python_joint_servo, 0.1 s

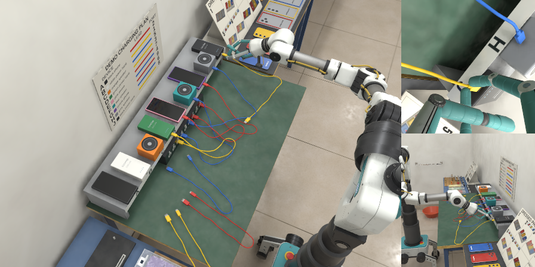R joints 10 58 -7 87 58 -40 -6, 675 -615 122, 79 2 -61, 61 13 78, 35, tips 0 53 154, 10 2 197, -7 0 197. Torso joints 434. Base. Camera 223 572 1385, 25 -49 -83, -90 -44 -1
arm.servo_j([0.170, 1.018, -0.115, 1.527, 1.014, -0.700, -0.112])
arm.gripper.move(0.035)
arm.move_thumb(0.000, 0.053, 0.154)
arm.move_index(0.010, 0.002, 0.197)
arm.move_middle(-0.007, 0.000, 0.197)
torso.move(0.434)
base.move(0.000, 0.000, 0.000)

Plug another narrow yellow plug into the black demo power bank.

arm.servo_j([0.192, 1.014, -0.126, 1.515, 1.014, -0.705, -0.117])
arm.gripper.move(0.020)
arm.move_index(0.005, 0.003, 0.197)
arm.move_middle(-0.003, 0.002, 0.196)
